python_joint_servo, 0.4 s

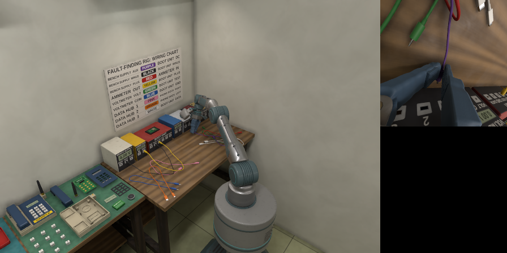R joints 34 61 45 19 89 -39, 646 -324 21, -2 40 -92, -3 92 40, 8. Torso joints 23. Base. Camera -455 1008 1087, 56 -66 -51, -77 -64 -1
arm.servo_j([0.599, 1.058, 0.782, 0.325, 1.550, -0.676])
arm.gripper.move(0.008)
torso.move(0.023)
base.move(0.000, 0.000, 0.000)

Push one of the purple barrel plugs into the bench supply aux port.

arm.servo_j([0.620, 0.908, 0.844, 0.301, 1.616, -0.663])
